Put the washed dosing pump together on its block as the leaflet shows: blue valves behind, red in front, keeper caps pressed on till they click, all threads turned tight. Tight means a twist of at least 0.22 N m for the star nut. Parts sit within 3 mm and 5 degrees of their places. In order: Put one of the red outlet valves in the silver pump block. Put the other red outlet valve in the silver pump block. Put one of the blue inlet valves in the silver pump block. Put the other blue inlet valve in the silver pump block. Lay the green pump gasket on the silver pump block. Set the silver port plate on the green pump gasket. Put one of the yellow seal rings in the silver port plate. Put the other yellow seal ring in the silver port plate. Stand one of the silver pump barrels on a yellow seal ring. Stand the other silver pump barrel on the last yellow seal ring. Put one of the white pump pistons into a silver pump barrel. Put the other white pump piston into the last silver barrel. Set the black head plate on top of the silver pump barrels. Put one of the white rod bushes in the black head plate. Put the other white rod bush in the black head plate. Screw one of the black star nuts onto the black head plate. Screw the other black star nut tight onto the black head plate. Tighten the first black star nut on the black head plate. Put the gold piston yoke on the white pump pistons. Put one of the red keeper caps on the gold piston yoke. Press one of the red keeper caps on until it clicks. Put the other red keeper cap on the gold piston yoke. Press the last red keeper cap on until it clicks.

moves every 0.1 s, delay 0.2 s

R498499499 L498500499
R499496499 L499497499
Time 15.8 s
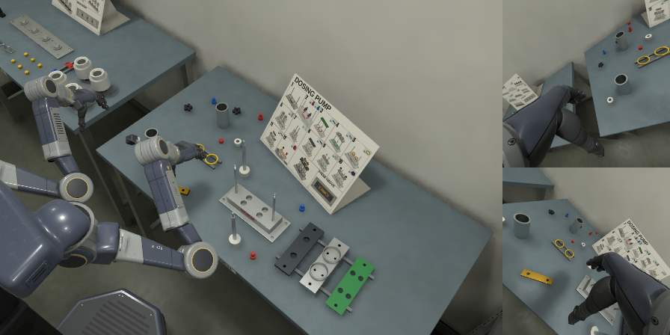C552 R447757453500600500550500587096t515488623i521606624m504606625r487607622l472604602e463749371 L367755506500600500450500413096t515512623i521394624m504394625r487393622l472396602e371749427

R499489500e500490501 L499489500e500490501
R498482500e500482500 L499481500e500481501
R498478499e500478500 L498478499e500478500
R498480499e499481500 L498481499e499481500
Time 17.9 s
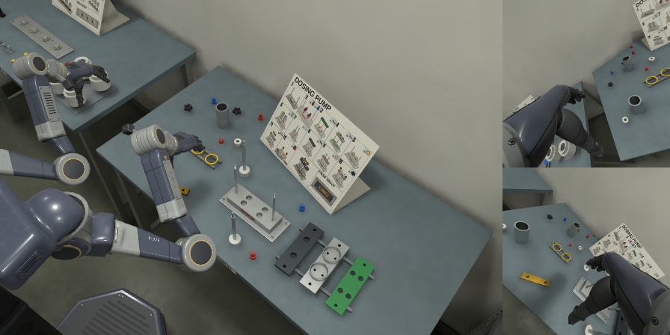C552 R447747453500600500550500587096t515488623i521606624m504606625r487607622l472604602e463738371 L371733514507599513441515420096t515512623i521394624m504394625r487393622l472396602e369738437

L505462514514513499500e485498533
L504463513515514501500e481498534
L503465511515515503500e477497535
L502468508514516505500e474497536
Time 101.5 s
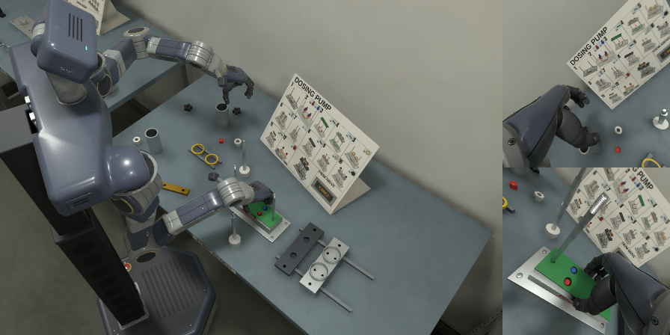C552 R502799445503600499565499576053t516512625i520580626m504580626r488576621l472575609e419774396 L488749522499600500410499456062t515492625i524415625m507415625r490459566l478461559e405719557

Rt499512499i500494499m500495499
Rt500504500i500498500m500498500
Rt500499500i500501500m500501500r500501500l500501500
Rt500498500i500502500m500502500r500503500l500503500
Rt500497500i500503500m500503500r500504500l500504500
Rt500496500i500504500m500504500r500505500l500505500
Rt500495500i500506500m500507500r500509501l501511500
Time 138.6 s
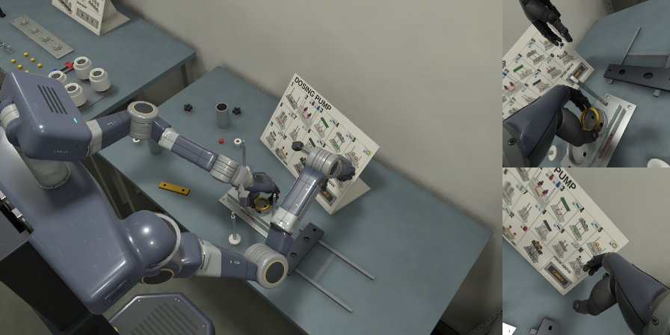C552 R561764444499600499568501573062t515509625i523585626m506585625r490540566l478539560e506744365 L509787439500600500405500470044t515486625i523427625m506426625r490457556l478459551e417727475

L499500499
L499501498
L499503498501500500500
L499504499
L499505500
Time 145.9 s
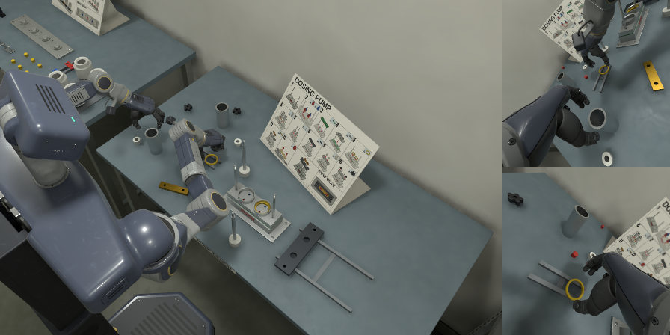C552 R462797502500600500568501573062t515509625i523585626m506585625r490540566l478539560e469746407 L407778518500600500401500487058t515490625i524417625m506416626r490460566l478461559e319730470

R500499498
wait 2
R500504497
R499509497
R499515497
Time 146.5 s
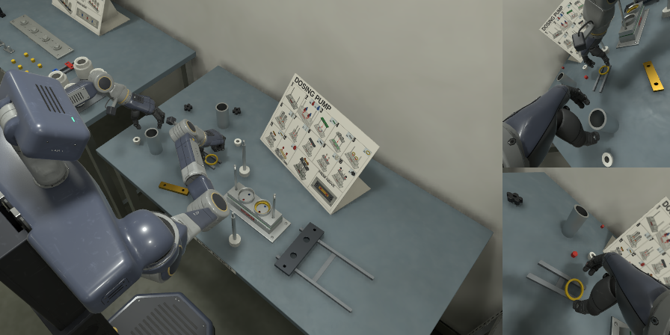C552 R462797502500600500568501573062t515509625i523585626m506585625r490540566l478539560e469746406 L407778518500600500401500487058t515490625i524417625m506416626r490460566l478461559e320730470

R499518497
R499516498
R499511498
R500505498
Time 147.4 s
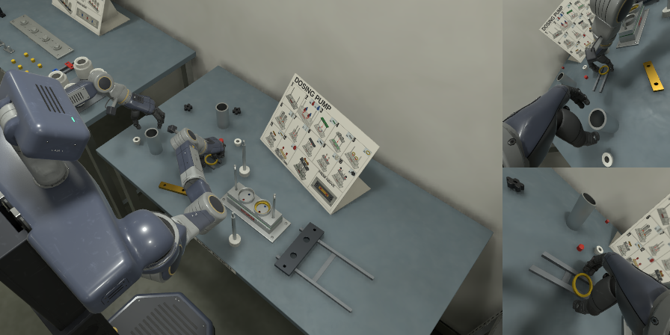C552 R462807501500600500568501573062t515509625i523585626m506585625r490540566l478539560e467748405 L407778518500600500401500487058t515490625i524417625m506416626r490460566l478461559e320730470

Rt500504500i500496500m500495500
Rt500503500i500496500m500495500
Rt500504500i500495500m500495500
Rt500504500i500495500m500495500
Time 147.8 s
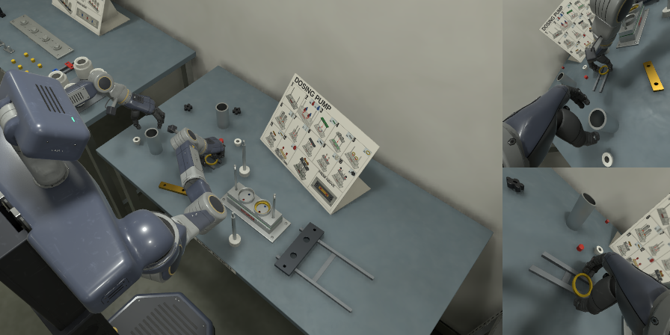C552 R462807501500600500569501573051t515514625i523581626m506578625r490540566l478539560e467748405 L407778518500600500401500487058t515490625i524417625m506416626r490460566l478461559e320730470

Rt500499500i500494500m501500500
R500500498i500494500
Rt500503499i500499499m500498499
Rt501510499i500498499m500495499r500500498l501500498
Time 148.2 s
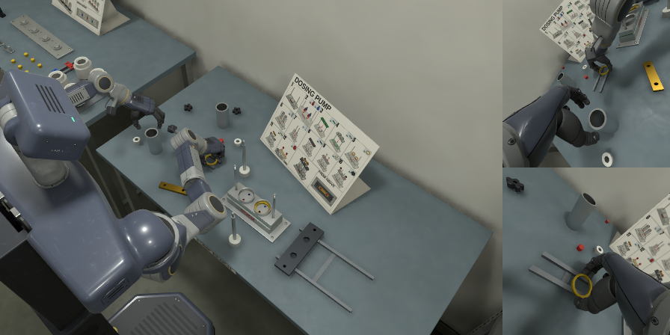C552 R462807501500600500569501573047t515514625i523575626m506576626r490540566l478539560e467748405 L407778518500600500401500487058t515490625i524417625m506416626r490460566l478461559e320730470

Rt501512498i500497499r500500497
Rt500510499r500500497l501500497
Ri500495500m500495499r500500497
Rr500500497l501500497
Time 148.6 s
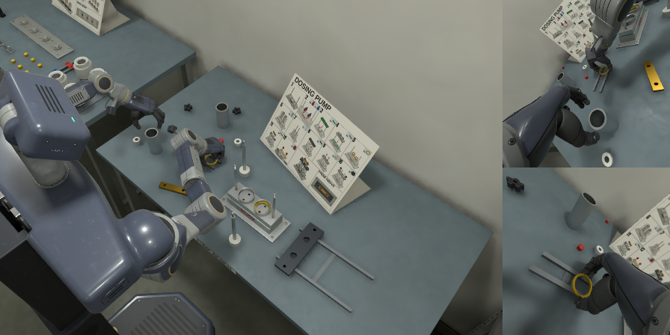C552 R462807501500600500569501573044t515516624i524576625m507575625r490540564l479539558e467749405 L407778518500600500401500487058t515490625i524417625m506416626r490460566l478461559e320730470

Rr500500497
hold
R500498499t501509499r500501497l500500498 Lt500504500i500495500m500496500
R500492499e504495502 Lt500506500i500494500m500494500
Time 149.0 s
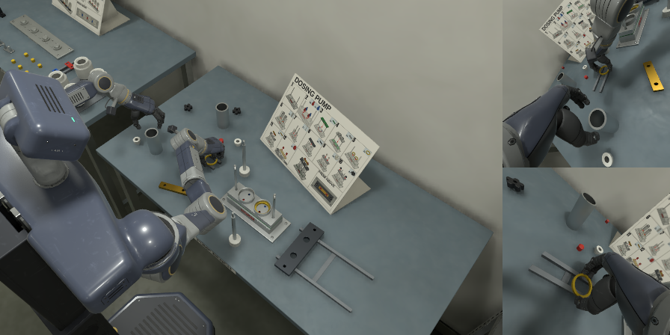C552 R462807501500600500569500573044t515516624i524575626m507575625r490540561l479539555e467749405 L407778518500600500401500487058t515490625i524417625m506416626r490460566l478461559e320730470

R500483498 Li500495500
R503470495500499500500i499496499r500501498l500501498
R506460491500498500500
R511455483500498500500
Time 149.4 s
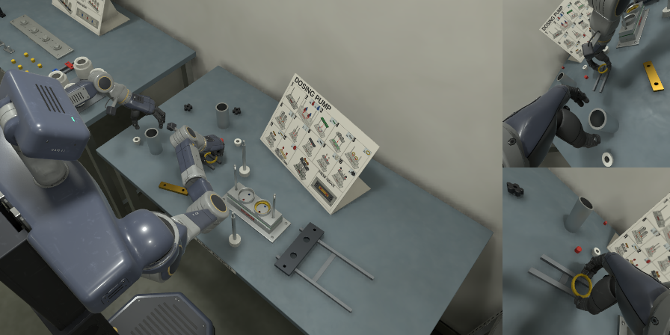C552 R462802501500600500568500573044t515516624i524575626m507575625r490541558l479539553e469747405 L407778518500600500401500487069t515495625i524411626m506411626r490460566l478461559e320730470

R515455476500498500500r499501499l500501499
R518458471500498500500
R520461468500498500500e522502483
R522462466499498500500
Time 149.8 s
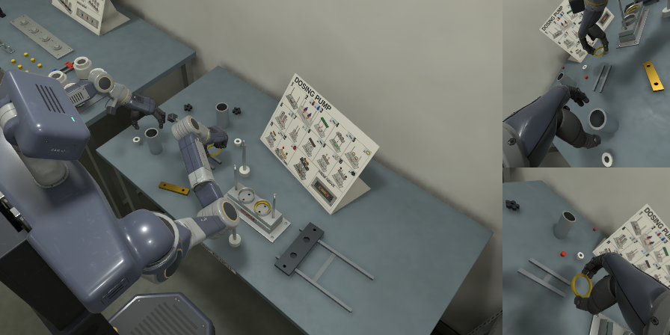C552 R467783493500600501566500575044t515516624i524575625m507575625r490542556l478541551e476748401 L407778518500600500401500487070t515496625i524411626m506411626r490460566l478461559e320730470

R523462465499498500500
R522463465499498500500
R522463466499498500500
R522463466499498500500
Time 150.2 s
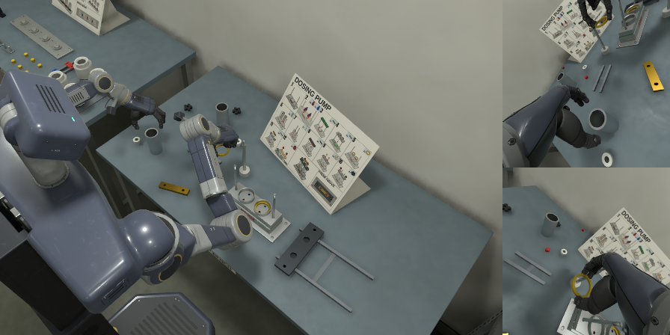C552 R477766479500600501564499577044t515516624i524575625m507575625r490542556l478541551e485750393 L407778518500600500401500487070t515496625i524411626m506411626r490460566l478461559e320730470

R522463466500498500500e519492489
R522464466500497500500
R522467467
R519478471499498500500 L500499498
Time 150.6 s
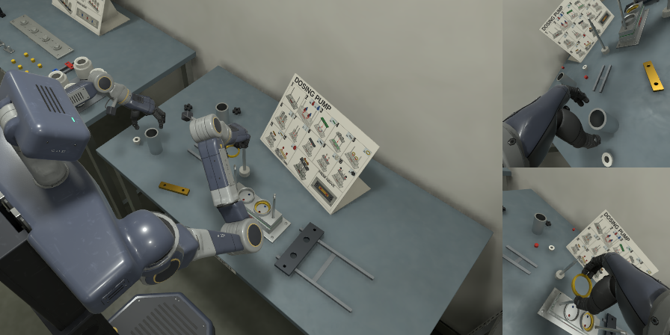C552 R486751465500600501561499579044t515516624i524575625m507575625r490542556l478541551e492748387 L407778518500600500401500487070t515496625i524411626m506411626r490460566l478461559e320730470

R516492475499498500500
R512511481499498500500
R508527488500498500500
R504541493500498500500
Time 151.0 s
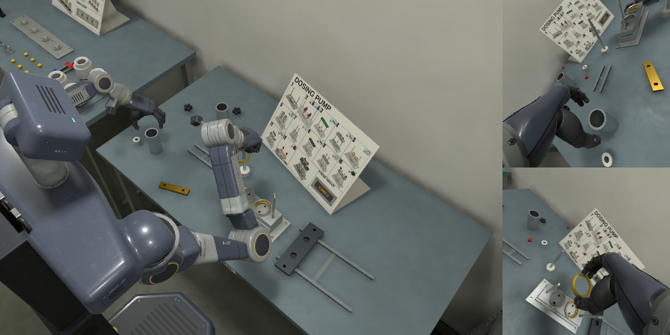C552 R494744453500600501559499581044t515516624i524575625m507575625r490542556l478541551e497747381 L407778518500600500401500487070t515496625i524411626m506411626r490460566l478461559e319730470

R501550496500498500500e481527470
R500553498500498500500e477525470
R500553499500498500500e474523473
R500550499500498500500e474520477
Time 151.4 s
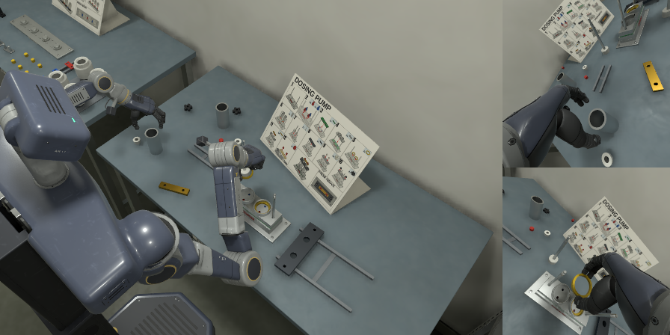C552 R495763451500600500556500583044t515516624i524575625m507575625r490542556l478541551e492758369 L407778518500600500401500487070t515496625i524411626m506411626r490460566l478461559e319730470

R500545499500498500500e477516481
R500533499e482511486
R500522499e488507491
R500510498e494504496
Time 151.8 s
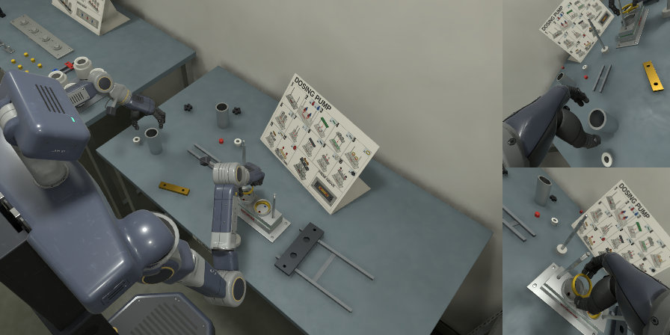C552 R495783451500600499554501584044t515516624i524575625m507575625r490542556l478541551e481766359 L407778518500600500401500487070t515496625i524411626m506411626r490460566l478461559e320730470

R500503498e498502498
Re501500499
hold
hold
hold
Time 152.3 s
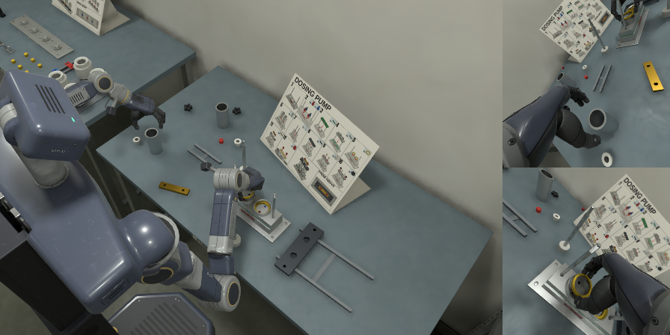C552 R495788451500600500554500584044t515516624i524575625m507575625r490542556l478541551e477768357 L407778518500600500401500487070t515496625i524411626m506411626r490460566l478461559e320730470

hold
R500500499
R501501499500500499500
R501502499
R500504498
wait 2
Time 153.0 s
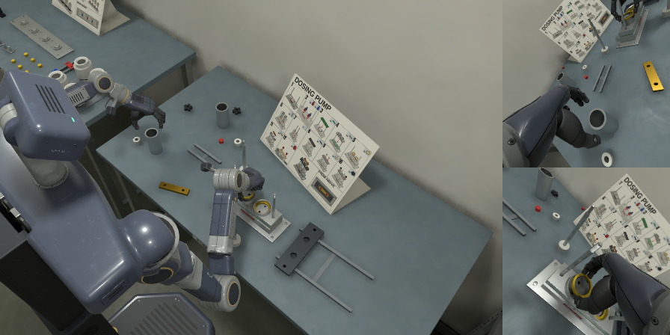C552 R496788451501600500554500584044t515516624i524575625m507575625r490542556l478541551e477768357 L407778518500600500401500487070t515496625i524411626m506411626r490460566l478461559e320730470

hold
R500500499t500505500i500498500m500497500 L501499496
Rt500501500i500499500m500499500 L501499494
Rt500499500i500502500m500502500 L501499495
Rt500497500i500503500m500503500 L500499497
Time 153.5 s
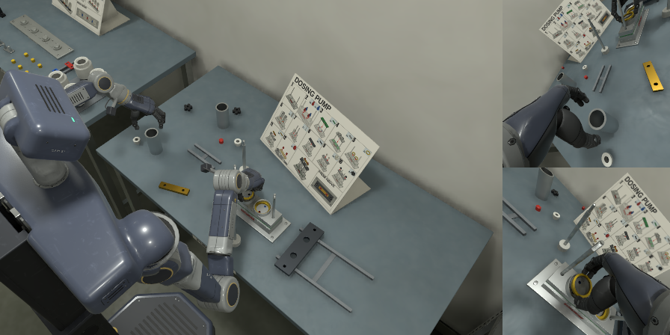C552 R496789451501600500554500584045t515516624i524575625m507575625r490542556l478541551e477769357 L407778517500600500401500487070t515496625i524411626m506411626r490460566l478461559e319730470

Rt500496500i500504500m500504500
Rt500495500i500506500m500507500r500499502l500499501
Rt500497500r501497503l501497503
R500498499t500499500r500499506l501499505
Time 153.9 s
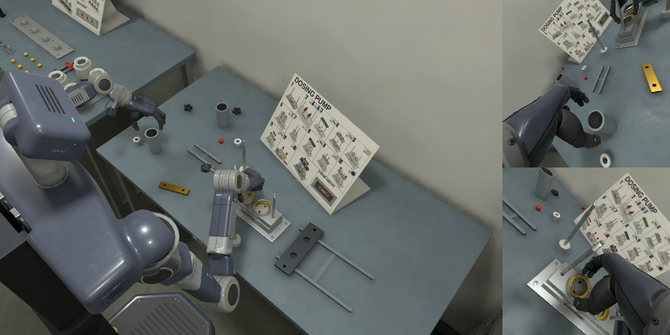C552 R496789451501600500554500584051t515513625i524578626m507578626r490542556l478541551e476769357 L407778516500600500401500487070t515496625i524411626m506411626r490460566l478461559e319730470

R500492499r500500504l501499504
R501484498r500499503
R507474497r500500502l500500502
R515466496r500500502l500500502
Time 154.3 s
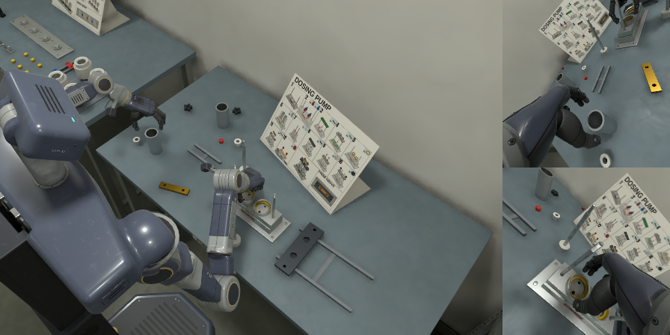C552 R496788451501600500554500584059t515510625i524583626m507583626r490540561l479539556e477768357 L407778516500600500401500487070t515496625i524411626m506411626r490460566l478461559e319730470

R523461495r500500502
R528460494r500500502l500500502
R531460494r500500502e531478508
R532460494
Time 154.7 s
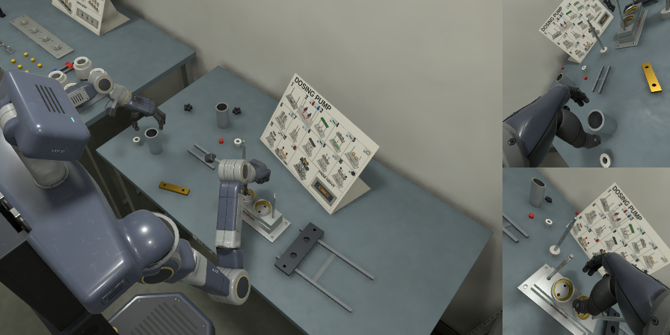C552 R501774450501600500554500584059t515510625i524583626m507583626r490540564l479539558e485764361 L407778516500600500401500487070t515496625i524411626m506411626r490460566l478461559e319730470

R533461493500500501500
R532461494
R533461494
R532461494
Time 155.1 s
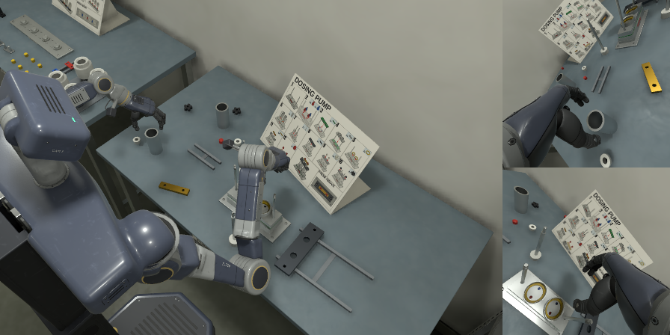C552 R515757448500600500554500584059t515510625i524583626m507583626r490540566l478539559e497754364 L407778516500600500401500487070t515496625i524411626m506411626r490460566l478461559e319730470

R529464494
R525469494
R519478495501500500500
R512485497
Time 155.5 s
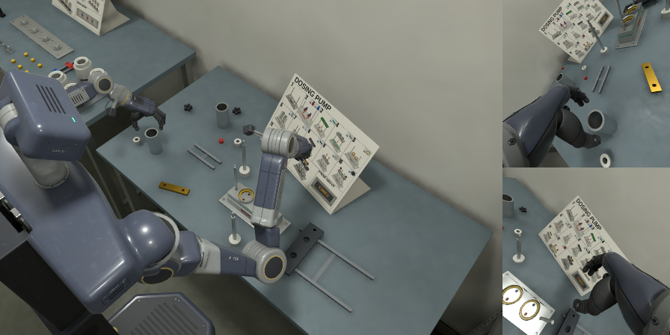C552 R529741446500600500554500584059t515510625i524583626m507583626r490540566l478539559e507742368 L407778516500600500401500487070t515496625i524411626m506411626r490460566l478461559e319730470

R506493498
hold
hold
R499499499
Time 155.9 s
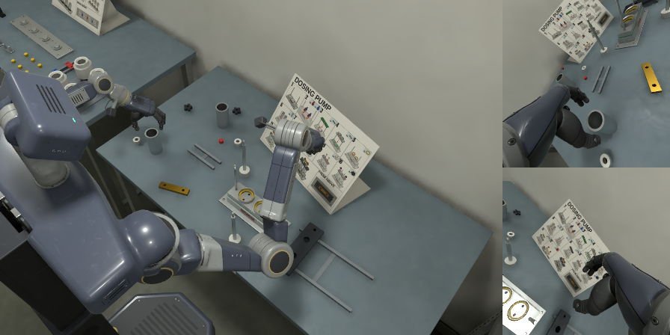C552 R535734445500600501553500584059t515510625i524583626m507583626r490540566l478539559e510737369 L407778516500600500401500487070t515496625i524411626m506411626r490460566l478461559e319730470

Re502497498 L500500499
L500506499
L500512499500500501500
L500518499
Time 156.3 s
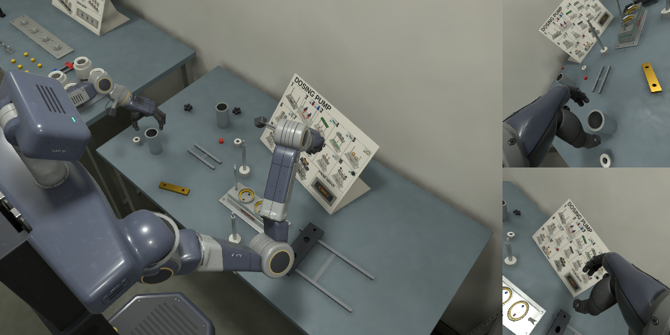C552 R535734445500600500554500584059t515510625i524583626m507583626r490540566l478539559e510737368 L407778516500600500401500487070t515496625i524411626m506411626r490460566l478461559e319730470

L500521499
L500519499
L500514499e502504499
L500507499
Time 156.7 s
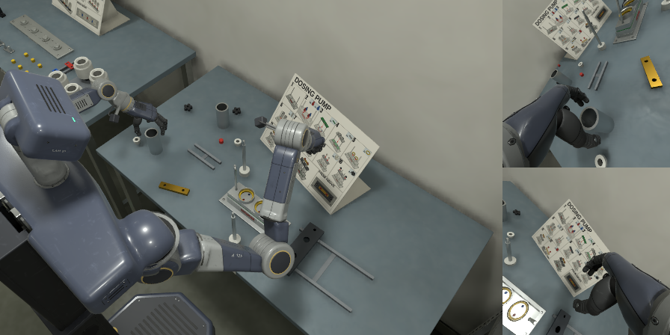C552 R535734445500600501554500584059t515510625i524583626m507583626r490540566l478539559e510737368 L408786516499600499401499487070t515496625i524411626m506411626r490460566l478461559e321733469

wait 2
Lt500499500i500504500m500504500
Lt500498500m500505500
Li500504500m500505500
Lt500498500i500504500m500505500
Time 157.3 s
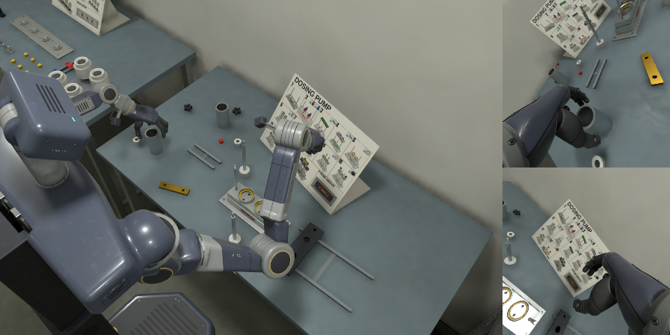C552 R535734445500600501554500584059t515510625i524583626m507583626r490540566l478539559e510737368 L408790516499600500401499487069t515496625i524412626m506411626r490460566l478461559e321735468

Li500505500m500505500
Lt500498500i500505500m500505500
Lt500498500i500505500m500505500
Lt500498500i500505500m500505500
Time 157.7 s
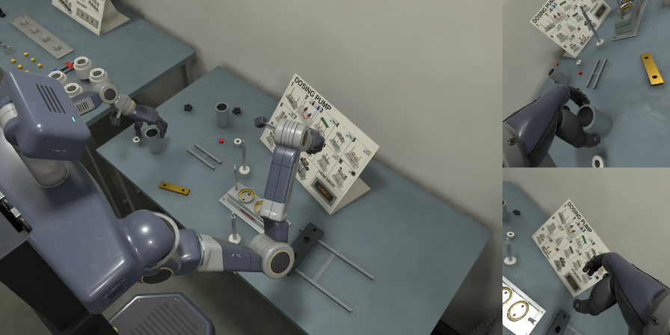C552 R535734445500600501554500584059t515510625i524583626m507583626r490540566l478539559e510737368 L408790516499600500401499487060t515494625i524418626m506418626r490460566l478461559e321735468

Lt500498500i500505500m500506500
Lt500497500i500501500m500501500
hold
Lt500496500i500499500
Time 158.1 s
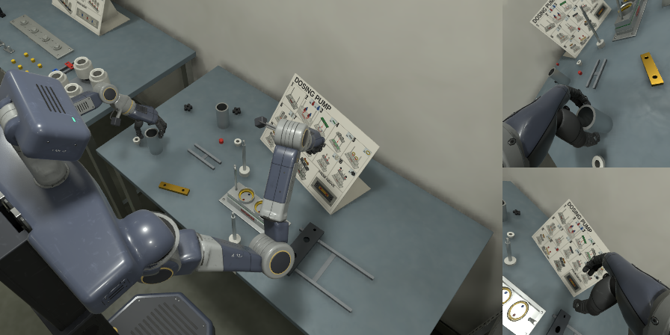C552 R535734445500600501554500584059t515510625i524583626m507583626r490540566l478539559e510737368 L408790516499600500401499487053t515491625i524423626m506424626r490460566l478461559e321735468

Lt500496500
Lt500496500
Lt500495500
Lt500495500
Lt500494500
Lt500492499i500504500m500505499
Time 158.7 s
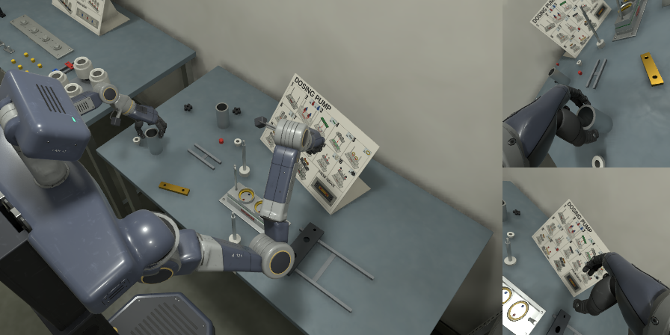C552 R535734445500600501554500584059t515510625i524583626m507583626r490540566l478539559e510737368 L408790516499600500401499487047t515484625i524423626m506423626r490460566l478461559e321735468

Lt501477495i499512498m500513497r500500498l501500498
Lt503464488i498520495m499520493r500500497
Lt504460485i498521494m499521492r500500497l501500497
Lt504459485i497523495m499523492r500500497
Li497522495r500500497l500500498
Lr500500497l500500498
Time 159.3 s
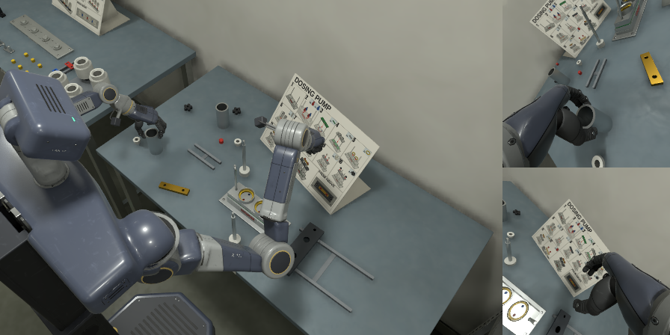C552 R535734445500600501554500584059t515510625i524583626m507583626r490540566l478539559e510737368 L408790516499600500401499487041t515481624i524425625m505424625r490460563l479460557e321735468

Li498522494r500500497l500499498
L499499499
Lr500499497l500499498
L499499499
hold
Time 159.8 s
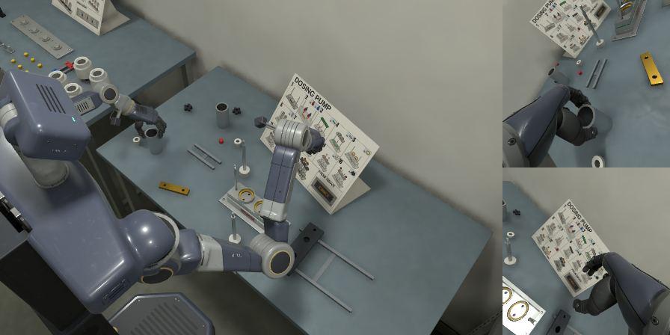C552 R535734445500600501554500584059t515510625i524583626m507583626r490540566l478539559e510737368 L408790516499600500401499487041t515481625i524425625m505425625r490460559l479460554e321735468

Lr500499499l500499498
hold
L499499499
Lr499499499
Rt500508500i500492500m499491500 L499495499
Rt500512500i500488500m499488500 L499487499
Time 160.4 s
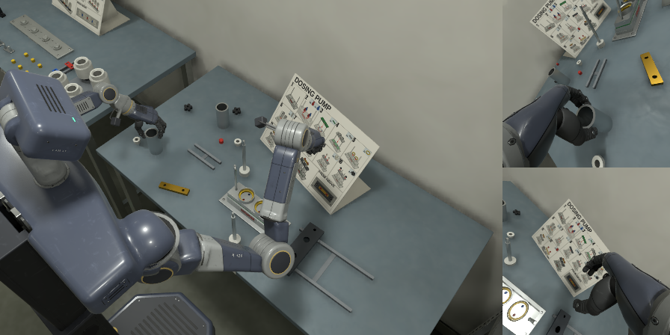C552 R535734445500600501554500584059t515510625i524583626m507583626r490540566l478539559e510737368 L408790516499600500401499487041t515481625i524425625m505425625r490458556l478458551e321735468

Rt500511500i500489500m500489500 L505478496
Rt500503500 L514470488
Rt500503500 L524466480e504486514
Rt500503499i500498499m500497499 L532466475e508485518
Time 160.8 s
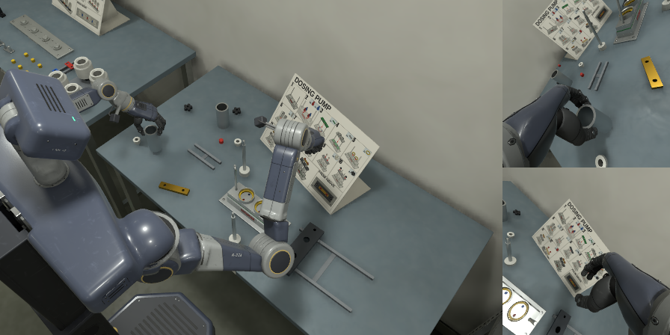C552 R535734445500600500554500584036t515521625i524571626m506572626r490540566l478539559e510737368 L409784516499600500401499487041t515481625i524425625m505425625r490458556l478458551e320733469

Rt500502500i500500499m500500499 L536469472e514486521
Rt500501500i500501500 L538472470e518487522
R500500498m500501500 L538473470e522486524
L538473470e526486525
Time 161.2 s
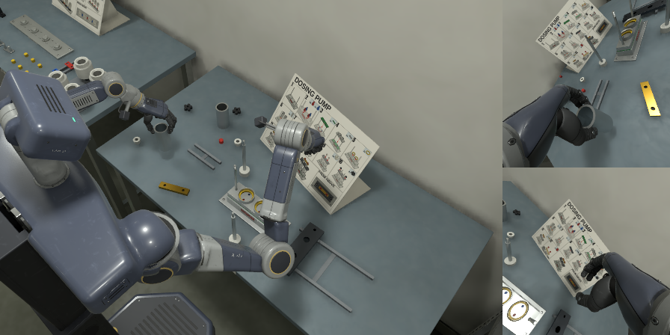C552 R535734445500600501554500584031t515523624i524569625m506569625r490540566l478539559e510737368 L421772507499600500401499487041t515481625i524425625m505425625r490458556l478458551e324727476

L538473470e530486525
Ri500499500 L538473470e535485524
L538473470e539484523
L538473471500500499500e542482521
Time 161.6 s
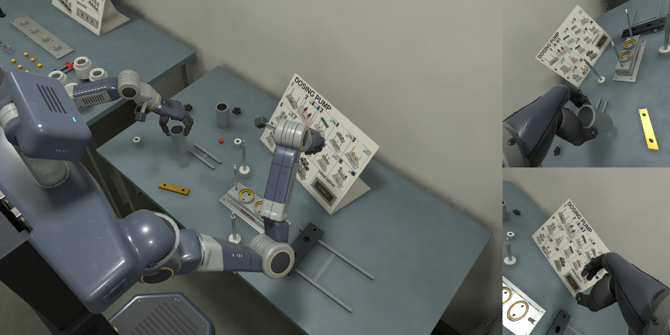C552 R535734445500600501554500584033t515523624i524571625m506570625r490540566l478539559e510737368 L439760492499600500401499487041t515481625i524425625m505425625r490458556l478458551e335721486

L537473471e545483517
L537473470e548482514
L537473470t503459484i497522494m501521492r500499500e549479511
L537473470e550479507
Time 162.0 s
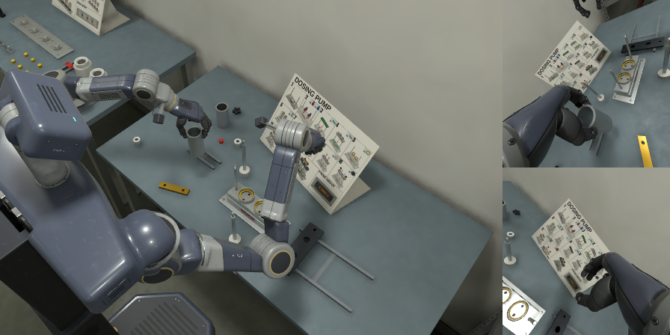C552 R535734445500600501554500584032t515523624i524570625m506570625r490540566l478539559e510737368 L456749480499600500401499487041t515481625i524425625m505425625r490458556l478458551e353714495

L537473470e551480502
L538473471e550478498
L537474471
L536475470
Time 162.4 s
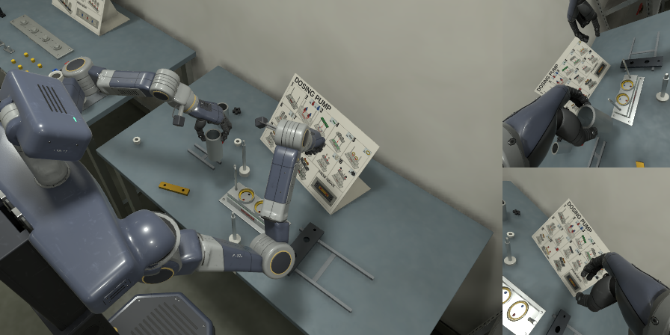C552 R535734445500600501554500584032t515523624i524570625m506570625r490540566l478539559e510737368 L473738467499600499401499487041t515481624i524425625m506425625r490457556l478458551e375705498

L534482473
L529494477501500499500
L522510482e523501491
L514526488e515511494
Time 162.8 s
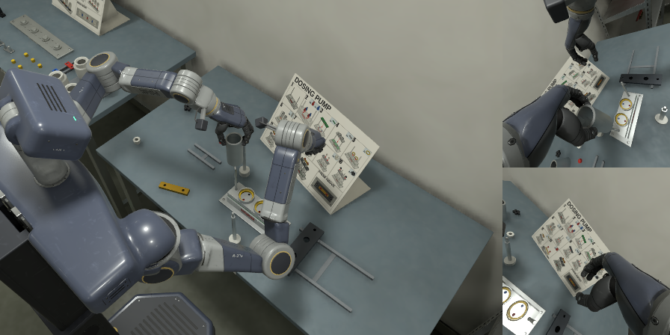C552 R535734445500600501554500584032t515523624i524570625m506570625r490540566l478539559e510737367 L489730455499600500401499487041t515481624i524425625m506425625r490457556l478458551e395697493

L506539494e506520497
L501548498e499525500
L498549499e498527499
L497545500e496526499
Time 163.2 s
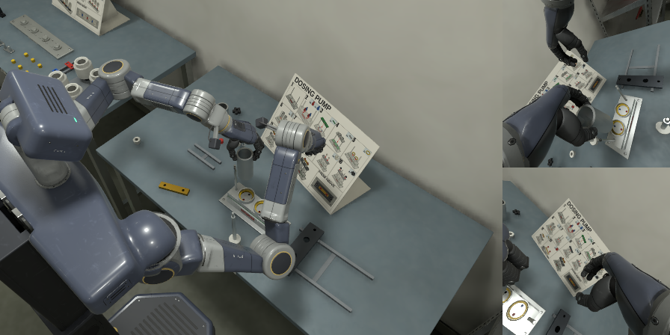C552 R535734445500600501554500584032t515523624i524570625m506570625r490540566l478539559e510737368 L495744451500600500401500487041t515481624i524425625m506425625r490457556l478458551e403701490

L498536500e496520499
L498525500e497515499
L498513499e499508499
Le499503500
